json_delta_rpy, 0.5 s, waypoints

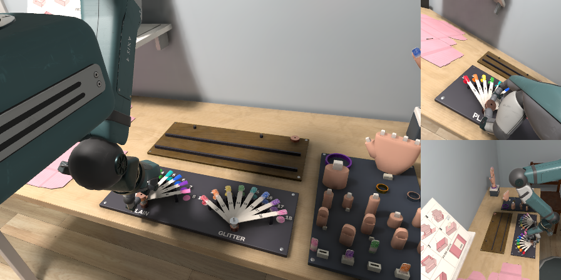R 306 72 828, 0 22 -98, 99 -12 -3, 7, tips 18 32 106, 19 63 108, 6 44 63. Base. Camera -45 -256 1273, 76 33 -56, 34 -93 -9

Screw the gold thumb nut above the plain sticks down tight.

{"arm": {"position": {"x": -0.6, "y": -1.0, "z": -0.1}, "grip": 0.00, "thumb": {"thumb_x": 1.6, "thumb_y": 14.9, "thumb_z": -7.9}, "index": {"index_x": 2.0, "index_y": -15.8, "index_z": -8.4}, "middle": {"middle_x": 0.0, "middle_y": 0.0, "middle_z": -0.1}}, "base": {"forward": -0.1, "left": 0.0, "turn_left": 0.0}}
